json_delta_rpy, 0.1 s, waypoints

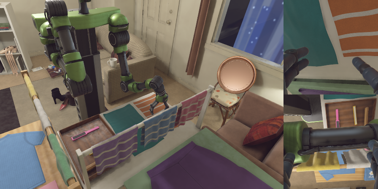R 249 -234 599, 0 0 -100, 100 0 0, 126, tips 0 -75 146, 12 74 147, -12 74 147. L 537 257 135, 12 -28 -95, 38 90 -21, 78, tips 0 48 145, 12 -47 146, -12 -47 146. Base. Camera 1206 -457 1004, -62 51 -59, 61 79 5

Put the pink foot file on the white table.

{"right": {"position": {"x": 0.1, "y": -0.4, "z": 0.3}, "rotation": {"roll": 0.0, "pitch": -0.1, "yaw": 0.0}}, "left": {"position": {"x": -24.3, "y": -31.8, "z": 0.0}, "rotation": {"roll": 3.4, "pitch": 0.6, "yaw": -15.2}, "grip": 0.51, "thumb": {"thumb_x": 0.0, "thumb_y": -5.8, "thumb_z": 0.1}, "index": {"index_x": 0.0, "index_y": 5.1, "index_z": 0.1}, "middle": {"middle_x": 0.0, "middle_y": 5.1, "middle_z": 0.1}}, "base": {"forward": -0.2, "left": 0.1, "turn_left": 0.0}}
